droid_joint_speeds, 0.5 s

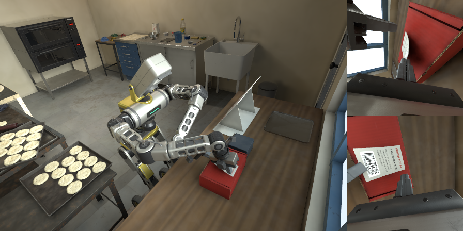R joints 96 15 -85 55 -88 80 -55, 619 -64 136, 24 23 -95, 96 6 26, 0. L joints 111 -11 -118 87 -119 95 24, 524 -21 127, 78 41 -47, -50 -4 -87, 0. Torso joints 302. Base. Camera 817 -629 865, -54 61 -57, 78 61 -9

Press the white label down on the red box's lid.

[-0.11, -0.23, -0.06, -0.06, -0.09, -0.15, 0.16, 1.00, -0.08, -0.04, -0.06, 0.03, -0.04, 0.01, 0.11, 1.00, 0.000, 0.000, 0.000, 0.000]
